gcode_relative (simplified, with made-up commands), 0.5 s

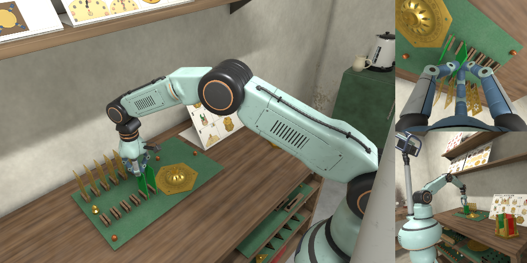R 618 216 940, 0 0 -100, -1 100 0, 4, tips 0 -12 147, 6 4 148, -9 5 147. Base. Camera -53 526 1587, 61 -55 -57, -69 -72 -5

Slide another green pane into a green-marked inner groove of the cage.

G91 G1 X0.0 Y-0.1 Z9.6 A0.0 B0.0 C0.0 S21.6
M100 (thumb) 0.0 18.6 -11.8
M100 (index) -19.1 -11.2 -18.5
M100 (middle) 22.3 -13.1 -18.2
